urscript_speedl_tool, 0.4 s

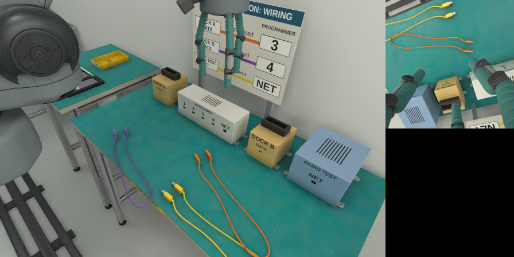R 69 278 541, 4 100 -7, -93 6 36, 81. Base. Camera 611, 0 64 77, 100 0 0

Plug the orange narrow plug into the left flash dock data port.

speedl(in_tool([-0.054, 0.100, 0.074, 0.09, 0.09, -0.53]), a=5)
rq_move(208)
set_base([0.000, 0.000, 0.000])
